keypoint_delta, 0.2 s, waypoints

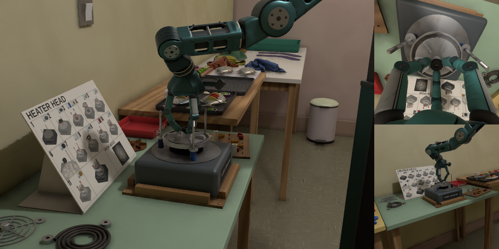R 0 357 1117, 0 100 0, -57 0 -82, 27, tips 0 -22 153, 19 11 152, -18 11 153. Base. Camera 517, 0 30 95, 100 -1 0

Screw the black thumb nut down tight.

R501501499483499517519499485t500496500i503501500m495502500 B500500500
